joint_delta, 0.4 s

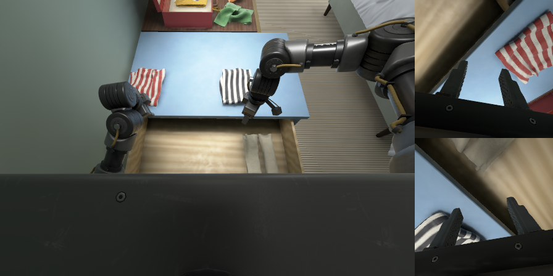R joints 81 25 -107 100 -69 -15 106, 493 -177 870, 7 0 -100, -85 52 -5, 70. L joints 10 11 -19 121 30 -106 -67, 495 240 912, 41 -4 -91, 79 51 34, 50. Torso joints 815. Base. Head 0 66. Camera 109 0 1488, 41 0 -91, 0 -100 0

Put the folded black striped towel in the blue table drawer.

R517446486349526571257500 L500500501500500500499500 B500500500
